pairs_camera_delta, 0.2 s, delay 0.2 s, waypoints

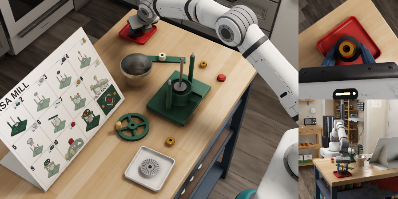R -44 -282 1660, -23 22 95, 89 -36 29, 53. Base. Camera 1116, 0 -64 -77

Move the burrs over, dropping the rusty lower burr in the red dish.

position x=+0 y=+1 z=+1 rotation rx=-0.1 ry=-0.3 rz=+0.2 grip=+19
